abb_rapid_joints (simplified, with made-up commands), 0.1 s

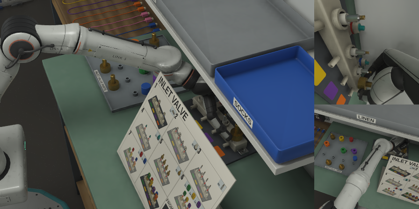R joints 1 31 86 -83 31 19, 836 -158 61, 18 -74 -65, 97 23 2, 18, tips 21 38 177, 22 92 179, 9 62 105, -14 57 94, -30 55 85. Torso joints 320. Base. Camera 407 -1131 1130, 14 72 -68, 98 -22 -3
MoveAbsJ [1.1,31.0,85.5,-82.7,31.5,19.4], v10, fine, tool0;
g_MoveTo 17.9;
Set_thumb [21.4,37.7,176.5];
Set_index [21.5,92.2,178.7];
Set_middle [9.0,61.8,105.3];
Set_ring [-14.0,57.1,93.8];
Set_little [-30.0,55.3,84.6];
Set_torso [320.2];
Set_base [0.0,0.0,0.0];

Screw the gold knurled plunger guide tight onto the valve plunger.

MoveAbsJ [0.0,35.1,76.8,-74.1,42.8,12.8], v400, fine, tool0;
g_MoveTo 0.9;
Set_thumb [22.4,52.5,173.5];
Set_index [23.6,78.0,174.6];
Set_middle [9.0,61.8,101.3];
Set_ring [-14.0,57.6,89.7];
Set_little [-29.5,55.8,81.1];
Set_base [-0.1,0.2,0.0];
